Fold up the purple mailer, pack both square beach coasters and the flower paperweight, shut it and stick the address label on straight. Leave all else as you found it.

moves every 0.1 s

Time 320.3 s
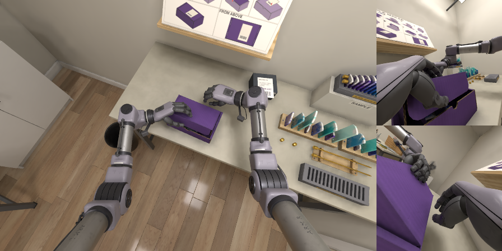C568 R531675349454587521421450535013t515533624i522561625m505560625r488561622l469562609e566637254 L503672326583553485447568450049t514485624i523422625m505421625r486420622l465421610e448641247 E500569

R497471461
R485478455 Lt500498500r500502499
R480485455
R482490460
R489499475 Lm500502499r500503500
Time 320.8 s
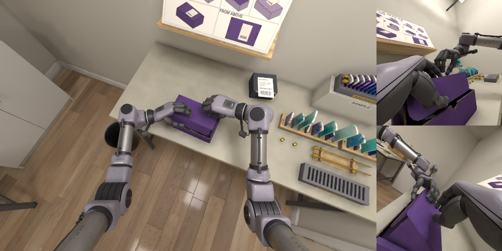C568 R525664328454587521421450536013t515533624i522561625m505560625r488561622l469562609e561647233 L503672326583553485447568450049t515486624i523422625m505421626r486420621l465421610e448641247 E500569

R494507488
R498513496 Lt500497500
R499516498 L500500500
R499519498 L498497496t500496500
R499519498 L495493490m500499500r500499500
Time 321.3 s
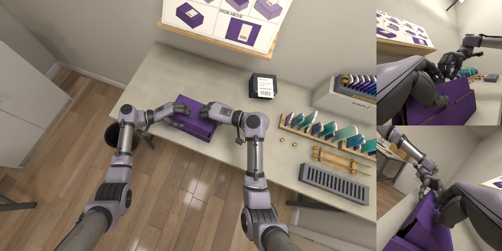C568 R523670325454586521421450535010t515536623i522561625m505560625r488561622l469562609e560648229 L502672325583553485447568450047t515484624i523422625m505423625r487423621l465421610e448641246 E500569

R499519498t499496501 L486487482
R500519498 L479481476t500501500m500499501r500498500
R500516499t499495502 L477479477500500500500t500502500
R500512500t499495502 L480481481
R500509500t499495501 L488489489
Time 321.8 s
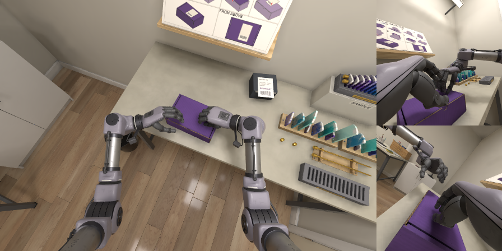C568 R523678324454586520421450535012t515534624i522561625m505560625r488561622l469562609e560648228 L493663315583554485447568450047t515484624i523422625m505421626r486421621l465421610e440646232 E500569

R500507500t499495501
hold
Rt498493502 L500500500
Rt498492502
Rt498491502
Rt497490502
hold
Rt497489502
Rt497488502
L499500500
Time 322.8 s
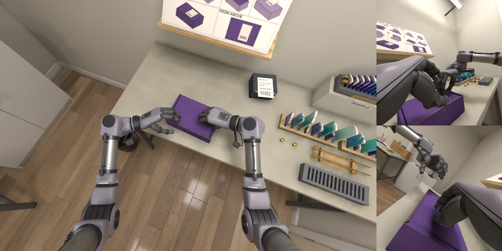C568 R523679324454586520421450535010t516536624i522561625m505560625r488561622l469562609e560648228 L492663314583553485447568450048t515484624i523422625m505421626r486421621l465421610e439646231 E500569

Rt497488502 L498500499
Rt496487502
hold
Rt496487502
Rt496486502
R500503500 L499499501500499500500
R500501500 L497499504500496500500
